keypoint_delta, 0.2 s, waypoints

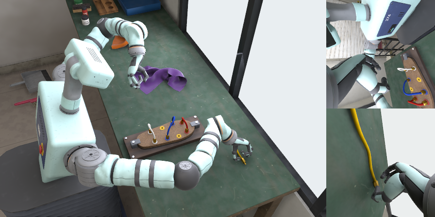R 328 1070 695, 21 82 -53, 93 0 37, 14, tips 14 21 91, 14 59 92, 5 36 62. L -78 829 879, 49 82 -30, 52 0 86, 14, tips 14 -21 91, 15 -58 92, 5 -37 62. Base. Camera 1084, 0 74 67, 100 0 0

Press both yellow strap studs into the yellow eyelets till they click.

R501512493496500499505500502t501500500i500499500m500500500 L500500500502500504497500496t500500500m500500500 B500500500
